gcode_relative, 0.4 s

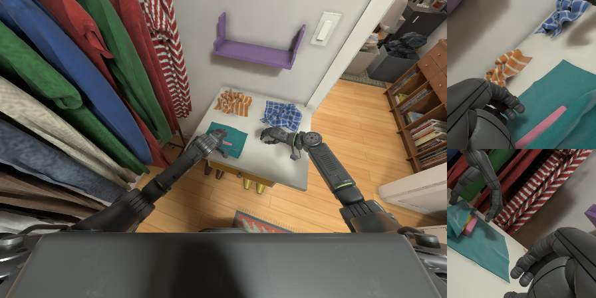R 547 -182 878, 28 41 -87, 49 72 50, 14, tips 12 26 104, 18 53 106, 4 53 105, -10 53 102, -23 55 92. L 546 24 859, 22 -9 -97, -90 37 -24, 64, tips 13 -1 105, 18 -78 105, 3 -78 105, -11 -78 102, -24 -79 90. Base. Head 0 57. Camera 123 26 1457, 54 -1 -84, 0 -100 2

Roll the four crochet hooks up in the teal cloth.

T1 G91 G1 X0.0 Y0.0 Z0.0 A0.0 B0.0 C0.0 S14.3
T2 G91 G1 X12.1 Y-3.8 Z4.4 A-2.5 B-5.6 C0.1 S64.1
